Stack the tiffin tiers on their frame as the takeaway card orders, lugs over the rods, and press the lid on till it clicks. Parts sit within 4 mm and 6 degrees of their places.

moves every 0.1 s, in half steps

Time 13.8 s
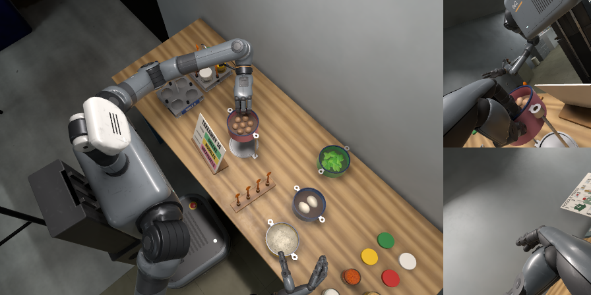C566 R536754276511484598595474485096t517487622i529606624m506607625r482607621e422754234 L492774415497592462498538592000t517465623i524449624m506450623r487444620e412745438

hold
hold
L500516500
L500536500
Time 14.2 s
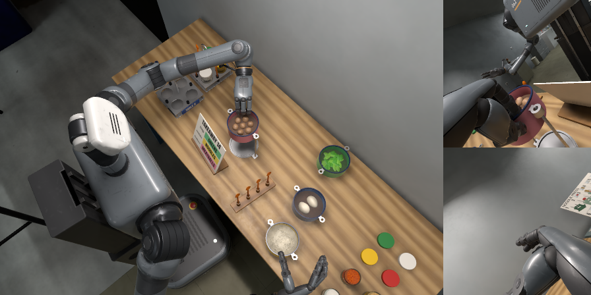C566 R536754276511484598595474485096t517487622i529606624m506607625r482607621e422754234 L493776415497592462498538592000t517465623i524449624m506450623r487444620e412745438

L500556500
L500568500i499518491m500505498r500503499
L498574499
L500572500
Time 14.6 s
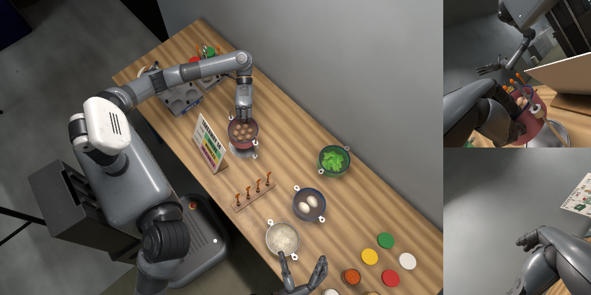C566 R536754276511484598595474485096t517487622i529606624m506607625r482607621e422754234 L493791415497592461498539592000t517465623i524450624m506450623r487444621e412749435

L500566500
L500558500
L500550500498500499500
L498544499
